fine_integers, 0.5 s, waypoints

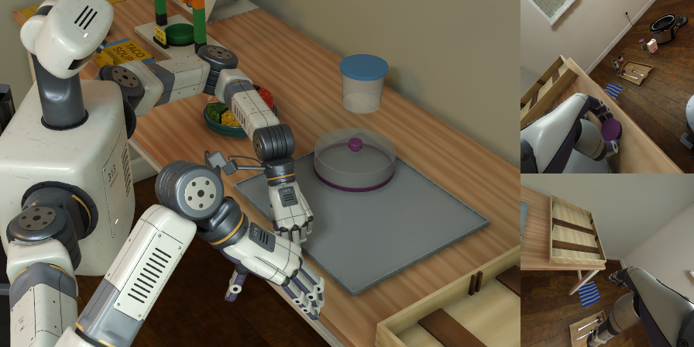R 437 -331 334, 0 0 -100, 100 0 0, 96, tips 15 -12 123, 21 106 124, 4 106 125, -13 107 122, -28 104 102. L 421 135 15, 0 0 -100, -42 91 0, 36, tips 15 -20 125, 24 -71 126, 6 -71 126, -10 -41 64, -22 -39 58. Base. Camera 507 -1153 1156, -8 80 -59, 100 10 -1
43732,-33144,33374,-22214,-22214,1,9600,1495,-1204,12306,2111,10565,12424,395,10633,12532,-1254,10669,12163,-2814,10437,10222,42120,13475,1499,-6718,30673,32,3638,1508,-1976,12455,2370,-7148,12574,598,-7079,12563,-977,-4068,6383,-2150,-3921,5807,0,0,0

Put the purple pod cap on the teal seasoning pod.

43730,-33151,33374,-22211,-22214,-2,9600,1492,-1200,12307,2112,10562,12425,393,10631,12533,-1256,10666,12164,-2814,10435,10224,41885,14291,5289,-6718,30673,34,2074,1708,-4476,11855,2270,-5848,12274,598,-5779,12163,-969,-4062,5832,-2080,-3946,5400,-10,-11,1
